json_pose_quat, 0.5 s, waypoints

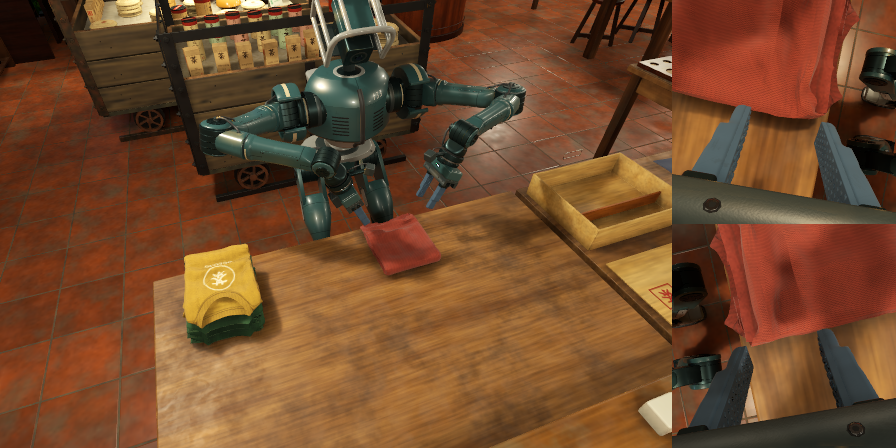R 451 -114 913, 5 44 -90, 100 -1 6, 51. L 450 84 913, 6 -44 -90, -100 0 -6, 51. Base. Camera 1260 -441 1691, -70 22 -68, 32 95 -2
{"right": {"position": [0.451, -0.114, 0.913], "rotation": [0.139, -0.687, -0.690, -0.178], "gripper": 0.051}, "left": {"position": [0.450, 0.084, 0.913], "rotation": [0.137, 0.685, -0.693, 0.180], "gripper": 0.051}, "base": [0.000, 0.000, 0.000]}

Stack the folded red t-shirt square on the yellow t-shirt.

{"right": {"position": [0.572, -0.089, 0.890], "rotation": [0.173, -0.696, -0.681, -0.148]}, "left": {"position": [0.572, 0.057, 0.890], "rotation": [0.170, 0.694, -0.684, 0.147]}}
